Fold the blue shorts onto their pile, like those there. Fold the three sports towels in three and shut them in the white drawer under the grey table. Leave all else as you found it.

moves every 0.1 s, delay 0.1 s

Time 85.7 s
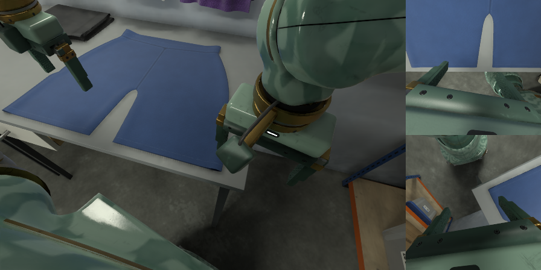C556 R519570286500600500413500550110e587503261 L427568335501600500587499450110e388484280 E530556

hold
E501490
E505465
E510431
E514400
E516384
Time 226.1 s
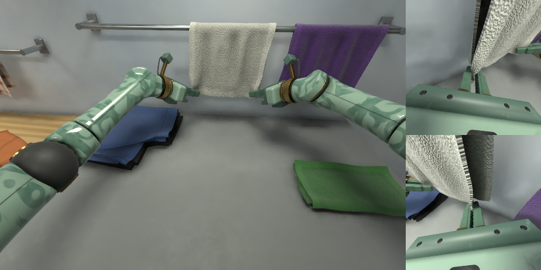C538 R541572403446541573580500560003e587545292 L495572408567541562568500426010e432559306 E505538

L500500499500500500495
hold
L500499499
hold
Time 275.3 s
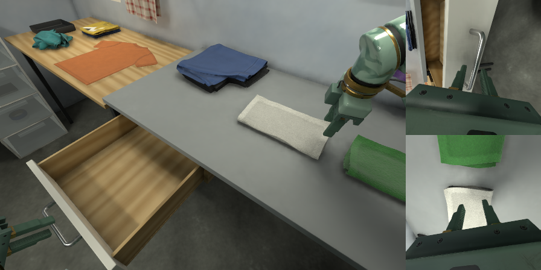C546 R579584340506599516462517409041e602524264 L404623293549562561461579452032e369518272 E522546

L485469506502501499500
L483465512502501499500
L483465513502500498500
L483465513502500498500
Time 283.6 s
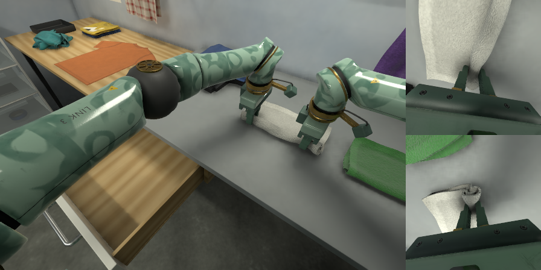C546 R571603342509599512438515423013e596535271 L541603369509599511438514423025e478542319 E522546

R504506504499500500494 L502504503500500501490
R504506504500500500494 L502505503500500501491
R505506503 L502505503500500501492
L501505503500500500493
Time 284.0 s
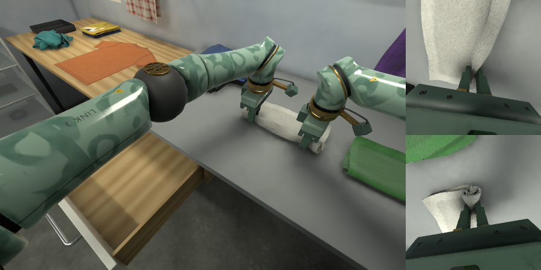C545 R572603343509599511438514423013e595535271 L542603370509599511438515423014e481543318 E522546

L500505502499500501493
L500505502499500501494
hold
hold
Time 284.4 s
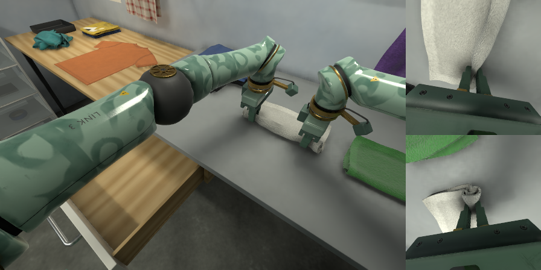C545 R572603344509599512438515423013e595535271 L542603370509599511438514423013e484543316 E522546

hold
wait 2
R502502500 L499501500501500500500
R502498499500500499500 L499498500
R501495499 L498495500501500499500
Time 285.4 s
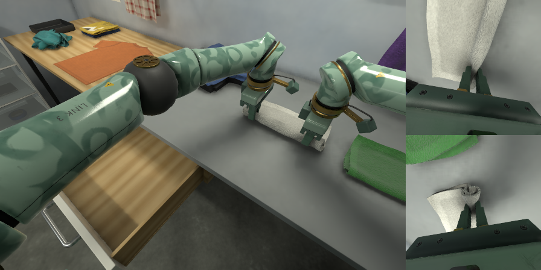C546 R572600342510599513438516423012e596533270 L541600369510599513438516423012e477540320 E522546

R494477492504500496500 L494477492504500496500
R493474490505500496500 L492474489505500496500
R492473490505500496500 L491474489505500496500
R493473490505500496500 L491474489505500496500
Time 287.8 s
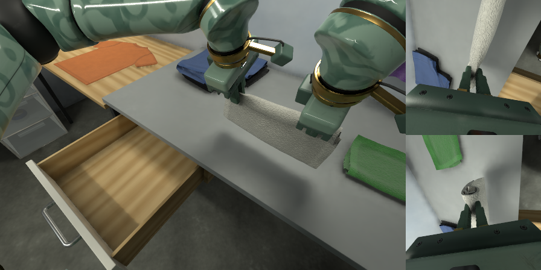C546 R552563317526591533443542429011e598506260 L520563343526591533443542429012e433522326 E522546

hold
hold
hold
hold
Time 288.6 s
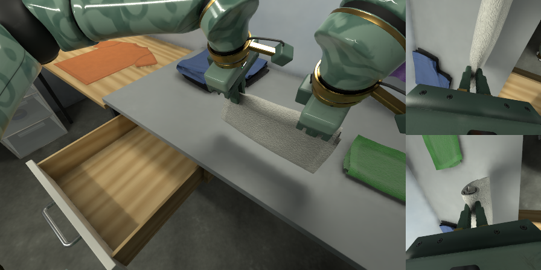C546 R552563317526591533443542429011e598506260 L520563343526591533443542429012e433522326 E522546

hold
hold
hold
hold
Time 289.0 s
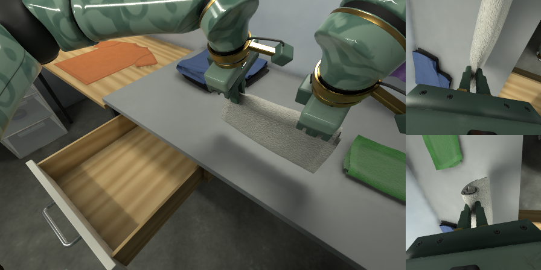C546 R552563317526591533443542429011e598506260 L520563343526591533443542429012e433522326 E522546

hold
hold
hold
hold
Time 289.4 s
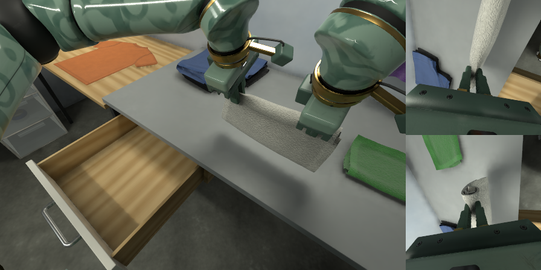C546 R552563317526591533443542429011e598506260 L520563343526591533443542429012e433522326 E522546

hold
hold
hold
hold
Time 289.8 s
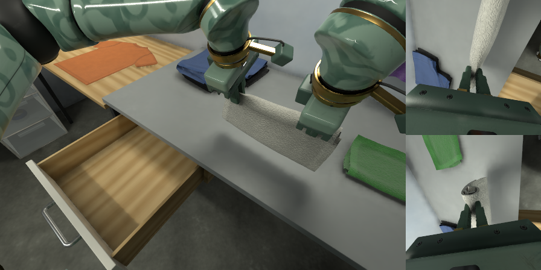C546 R552563317526591533443542429011e598506260 L520563343526591533443542429012e433522326 E522546

hold
hold
hold
hold
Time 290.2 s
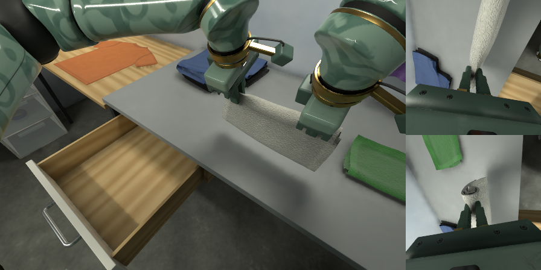C546 R552563317526591533443542429011e598506260 L520563343526591533443542429012e433522326 E522546

hold
hold
hold
hold
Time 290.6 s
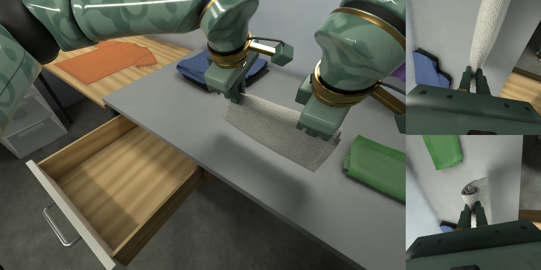C546 R552563317526591533443542429011e598506260 L520563343526591533443542429012e433522326 E522546

hold
hold
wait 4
B496504500
B489511500
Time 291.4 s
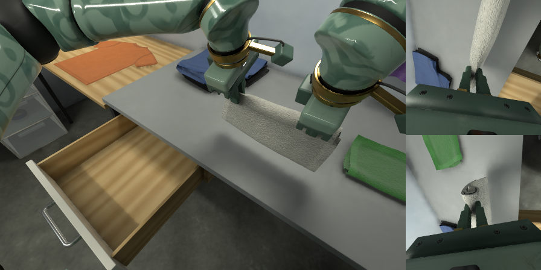C546 R552563317526591533443542429011e598506260 L520563343526591533443542429012e433522326 E522546

B480519500
B472525500
B467531500
B463535500
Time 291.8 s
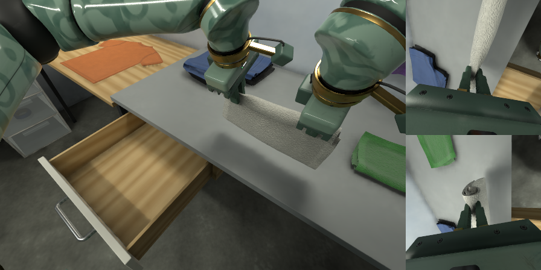C546 R552563317526591533443542429011e598506260 L520563343526591533443542429012e433522326 E522546

B461537500
B460536501
B462535500
B466532500
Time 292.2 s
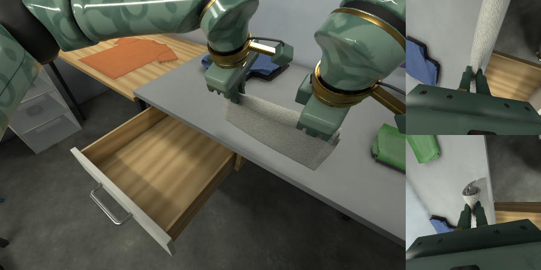C546 R552563317526591533443542429011e598506260 L520563343526591533443542429012e434522326 E522546

B472526500
B479519501
B488512500
B496507500
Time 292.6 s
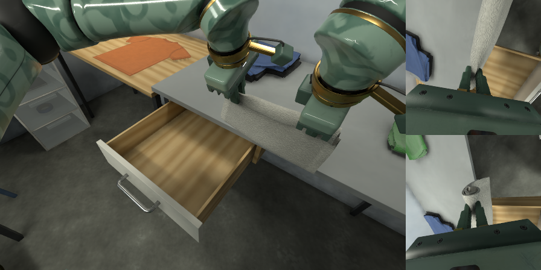C546 R552563317527591533443542429011e599506260 L520563343526591533443542429012e434522327 E522546

R501500501 B501510500
B504521500
B505536500
B507548500
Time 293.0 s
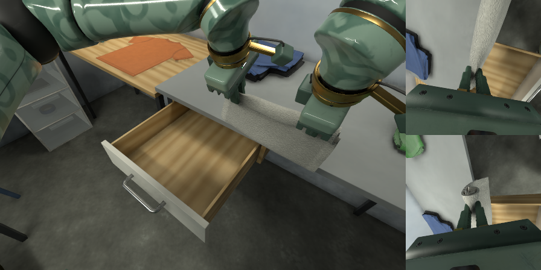C546 R552563317526591533443542429011e597506260 L520563343526591533443542429012e432522327 E522546

B509557499
B510561499
B510563499
B509562500
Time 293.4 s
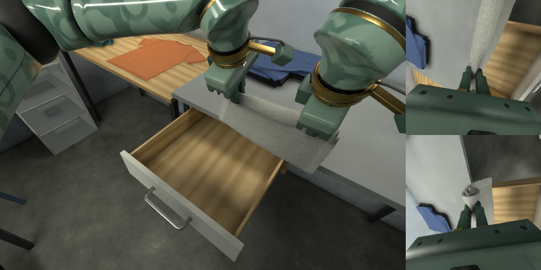C546 R552563317526591533443542429011e598506260 L520563343526591533443542429012e433522326 E522546

B508556500
L501499499 B507547500
B506537499
B504523500
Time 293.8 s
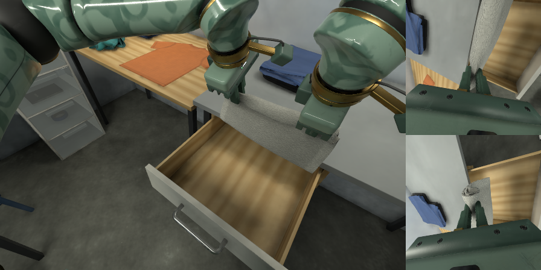C546 R552563317527591533443542429011e598506260 L520563343526591533443542429012e434522326 E522546

hold
hold
L502499498501500500500
hold
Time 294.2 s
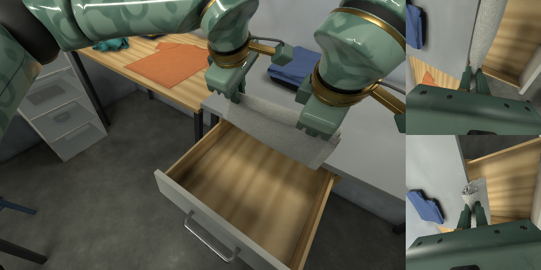C546 R552563317527591533443542429011e598506260 L520563343526591533443542429012e434522326 E522546

hold
L499499500
hold
hold
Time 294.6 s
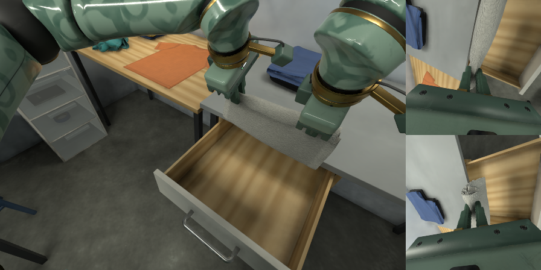C546 R552563317526591533443542429011e598506260 L520563343526591533443542429012e434522326 E522546

hold
hold
hold
hold
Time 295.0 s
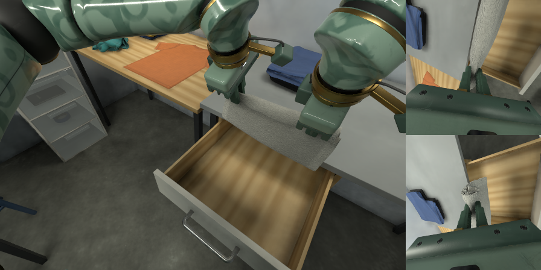C546 R552563317526591533443542429011e598506260 L520563343526591533443542429012e433522326 E522546

hold
hold
hold
hold
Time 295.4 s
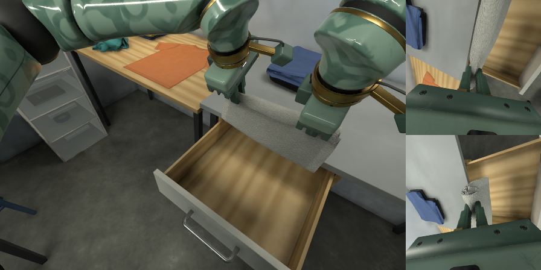C546 R552563317526591533443542429011e598506260 L520563343526591533443542429012e433522326 E522546

hold
hold
hold
hold
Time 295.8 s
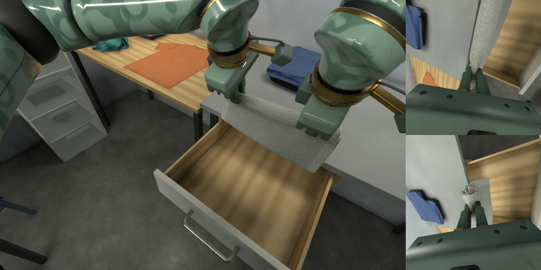C546 R552563317526591533443542429011e598506260 L520563343526591533443542429012e433522326 E522546

hold
hold
hold
hold
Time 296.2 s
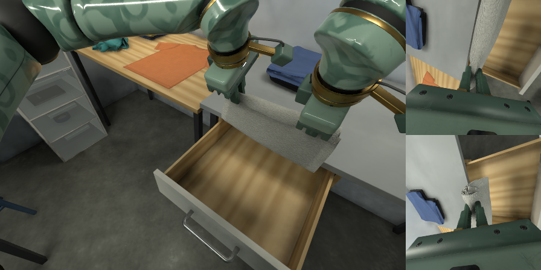C546 R552563317526591533443542429011e598506260 L520563343526591533443542429012e433522326 E522546

hold
hold
hold
hold
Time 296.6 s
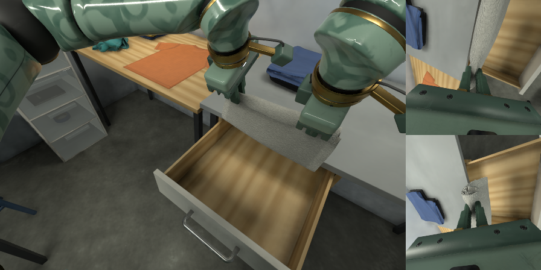C546 R552563317526591533443542429011e598506260 L520563343526591533443542429012e433522326 E522546

R500502500 L500502500
R504513504502500499500 L504513504502500499500
R508526509503500497500 L507526509503500498500
R510534512504500497500 L510534512504500497500
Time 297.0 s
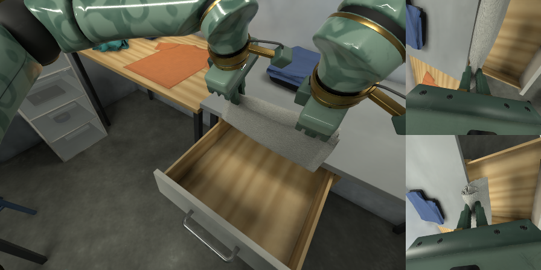C546 R552564317526591533443542429011e598507260 L520564344526591533443542429012e434523327 E522546

R510534513504500497500 L510534512504500496500
R510533512504500497500 L509533511504501496500
R510533511504500497500 L509533511504501497500
R510534512504500497500 L509534511504500497500
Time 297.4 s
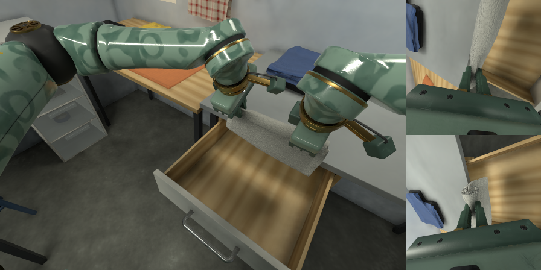C546 R557579323530588537445548432011e599515263 L525579349530588537445548432012e435533328 E522546

R510533512504499497500 L509533511504500497500
R507530508503499497500 L507530508504500497500
R504526505503500498500 L504527506503500498500
R503525504503500498500 L503525504503500498500
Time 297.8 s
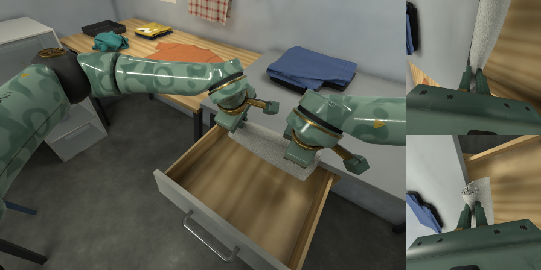C546 R561593328533585541447553434011e599524266 L529593353533585541447553434012e437542328 E522546

R504525504502500498500 L503525504e503514499
R504525504502500498500e500524502 L503525504502500498500e503513498
R503524503502500498500e501526501 L502523503502500498500
R497520496502500499500e501524500 L497520496
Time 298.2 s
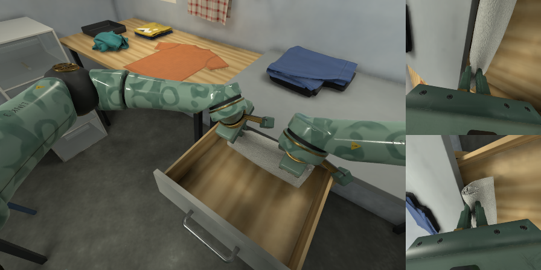C546 R562602329535583543448556435011e599532268 L530603355535583543448556435012e439548327 E522546

R491515488500500500500e501519499 L491515488500500500500
R488512484499500501500e500517499 L488512484
R487512483e500517499 L487512483499500501500
R487513484499500501500e498516500 L487513484
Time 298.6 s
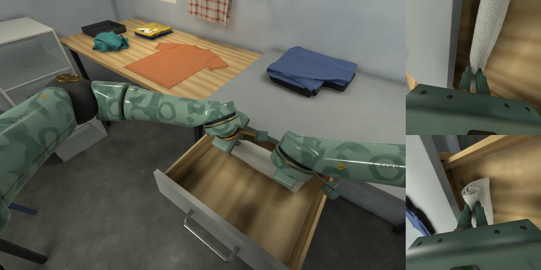C546 R560611327535583544448556436011e599541267 L528611353535582544448557436012e436553327 E522546

R488512486498500501500e497513501 L488512485499500501500
R488512486496500502500e498512500 L488512485497500502500
R489513486496500503500 L489513486496500504500
R490514486496500504500 L490513487495500504500
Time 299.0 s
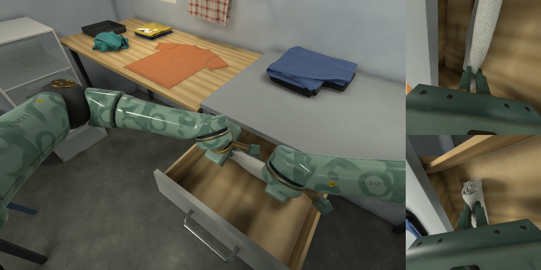C546 R554617320533585541447553434011e598547268 L522617346534584542447554434012e433555326 E522546

R490514486496500504500 L490513487495500504500
R490513486495500504500 L490513487495500504500
R489513487494500504500 L490513487494500505500
R491512489493500506500 L491512488493500506500
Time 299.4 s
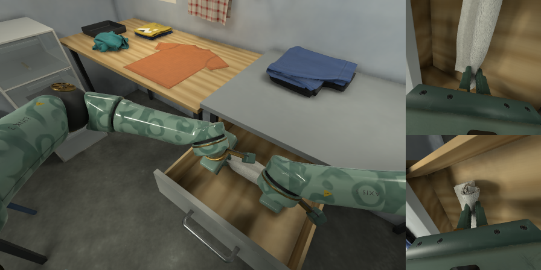C546 R550623315529589536444546431011e598552267 L518623341529589536444546431012e432556325 E522546

R493510491492500507500 L492510491492500506500
R494510491492500507500 L493510492492500507500
R494510492492500507500 L494509492491500507500
R494510491492500507500 L494509492491500507500
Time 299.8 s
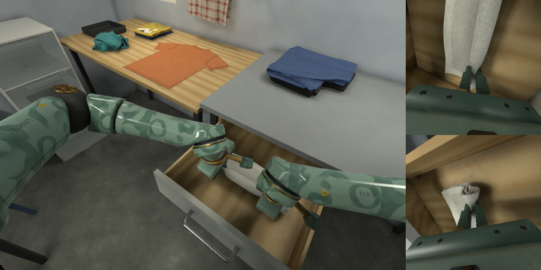C546 R547627311521594526441534427011e598556265 L515628337521594526441534427012e433557325 E522546

R494508492492500506500 L494508492492500506500
R496505495495500504500 L496505494495500504500
hold
hold
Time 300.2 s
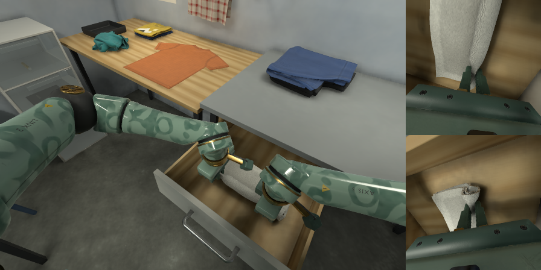C546 R545631308513598517439521424011e599560264 L513631334513598517438521424012e435558325 E522546

hold
hold
R500500499500500500540 L499500499500500500540
R499500498499500500540 L499500498500500500540
R497499496498500501540 L497500497499499501537
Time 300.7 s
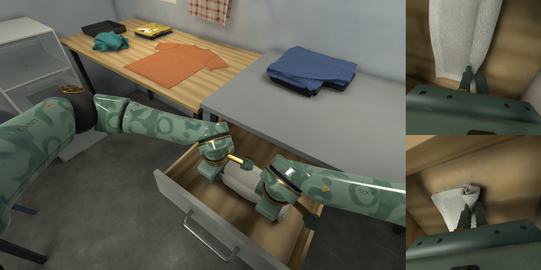C546 R545631308513598517439521424011e599560264 L513631334513598516438521424012e435558325 E522546

R496499495498500501517 L496499495498499502500
R496499494498500502500 L495499494498500502500
R495499494498500502500 L496499494498500502500
R495499494498500502500 L495499494497500502500
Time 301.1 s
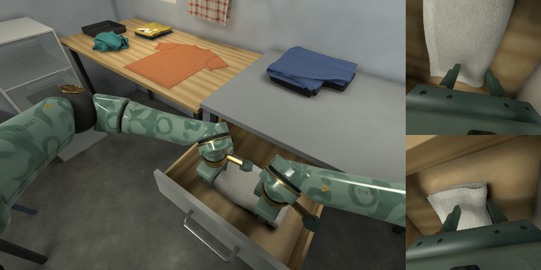C546 R543631306511598514438518423060e599560264 L511631332511598514438518423060e435557326 E522546

R495499493498500502500 L495499494497500502500
R495499493498500502500 L495499494498500502500
R495499494498500502500 L496499494498500502500
R497500497498500501500 L497499496
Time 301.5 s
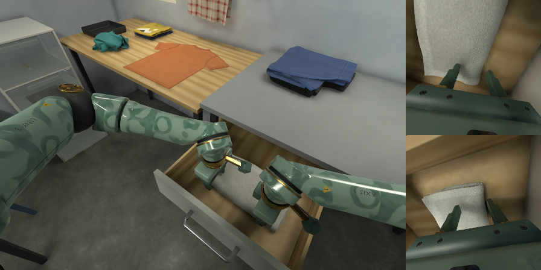C546 R541631304509599511438514423060e599561263 L509631330508599511438514423060e435557326 E522546

hold
R500500499
hold
R500498499 L500498499
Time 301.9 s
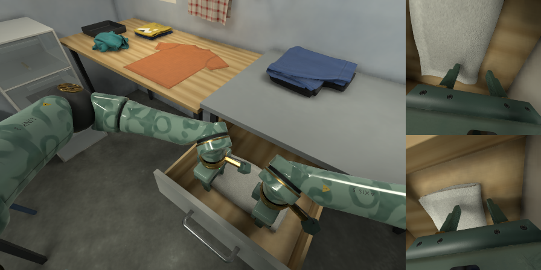C546 R541631303508599509438512423060e599561263 L509631329507599510438512423060e434557326 E522546

R500493500 L500493499
R500487500 L500487500
R500483500 L500483500
R500482500 L500483499e499487503
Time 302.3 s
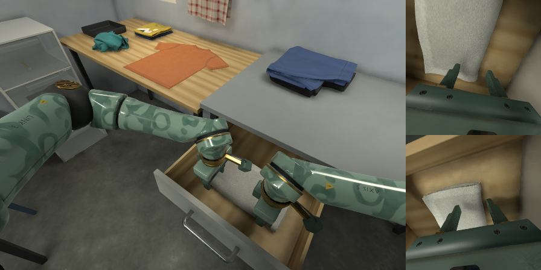C546 R541627303508599509438512423060e599560264 L509627329507599510438512423060e434555326 E522546

R500483499 L500483499
R500482500 L501481501
R503472505 L504471505
R507461509 L508461509
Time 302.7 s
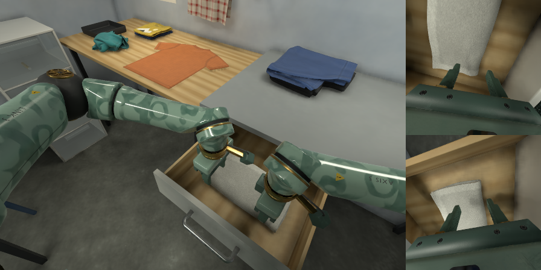C546 R541620303508599509438512422060e600555264 L509620329507599510438512423060e434550327 E522546

R509455511 L510456511
R511455513500499500500 L511456511500499500500
R516463518500495500500 L512464511500495500500
R523471524500490500500 L515470511500490499500
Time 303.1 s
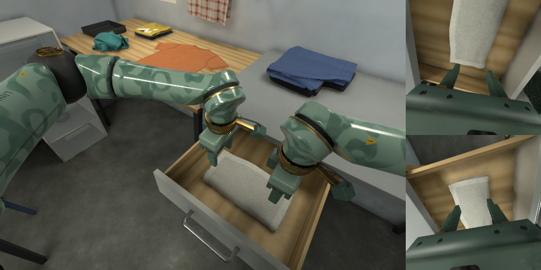C546 R544604307508599510438512422060e602545265 L512604333507599510438512422060e436541328 E522546

R526476526501487499500 L517475511501487499500
R527475527501487499500 L517475511501486499500
R527475527501487499500 L517476511501486500500
R525477525501488500500 L516477510501487500500
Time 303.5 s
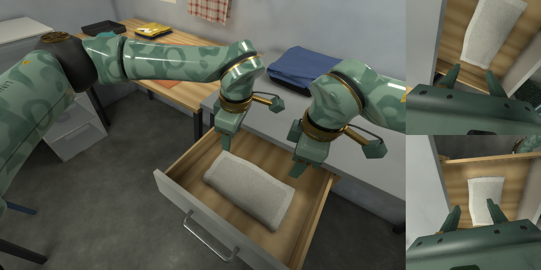C546 R556591319506599511454513412060e605536263 L520591338506599512454513412060e443535328 E522546

R516486516501492500500 L510485506501492500500
R505494506
R499499500
hold
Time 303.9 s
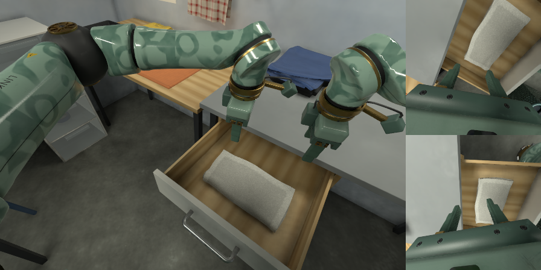C546 R561587325505599513463514408060e605532262 L523587340505599513463514408060e448532328 E522546

hold
hold
B500497499
B499489497
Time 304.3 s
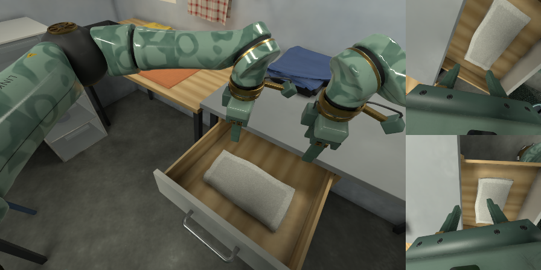C546 R561587325505599513463514408060e605532262 L523587340505599513463514408060e448532328 E522546

B498478494
B497467490
B495456486
B494449484
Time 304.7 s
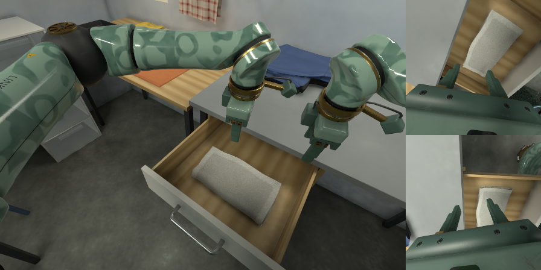C546 R561587325505599513462514408060e603532264 L523587340505599513463514408060e445532329 E522546

B494444483
B494441482
B494440482
B494441482
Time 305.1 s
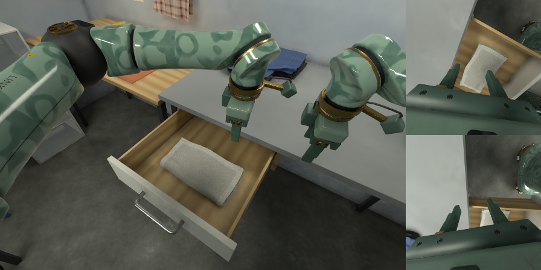C546 R561587325505599513462514408060e602532264 L523587340505599513463514408060e444532329 E522546

B494447483
B495454485
B496463489
B498473492
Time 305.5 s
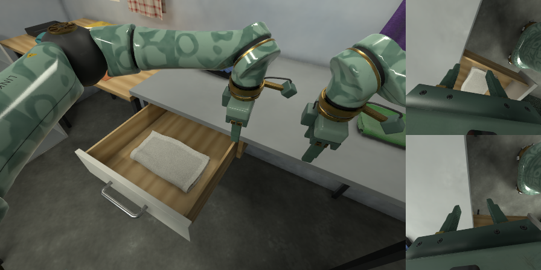C546 R561587325505599513462514408060e605532263 L523587341505599513463514408060e447532328 E522546

B499485495
hold
B501499499
B503497499
